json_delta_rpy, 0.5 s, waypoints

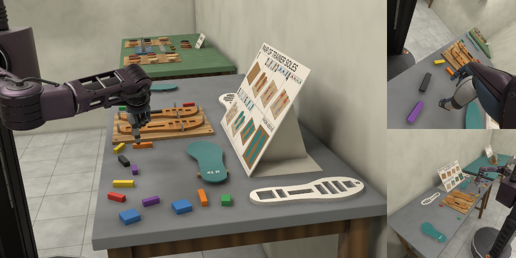R 451 -71 83, 4 2 -100, -38 93 1, 34, tips 13 7 104, 13 71 105, 5 36 62, -8 34 55, -18 33 50. Base. Camera 825 -1136 502, -19 92 -34, 98 18 -5

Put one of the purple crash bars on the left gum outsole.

{"arm": {"position": {"x": 8.7, "y": -52.9, "z": -13.0}, "rotation": {"roll": -1.3, "pitch": 2.2, "yaw": 0.5}, "thumb": {"thumb_x": -0.2, "thumb_y": -0.3, "thumb_z": -0.1}, "index": {"index_x": -0.8, "index_y": 0.9, "index_z": -0.2}, "middle": {"middle_x": 0.0, "middle_y": 0.0, "middle_z": 0.1}, "ring": {"ring_x": 0.0, "ring_y": 0.0, "ring_z": 0.1}, "little": {"little_x": 0.2, "little_y": 0.2, "little_z": 0.3}}, "base": {"forward": 0.0, "left": 0.2, "turn_left": 0.0}}
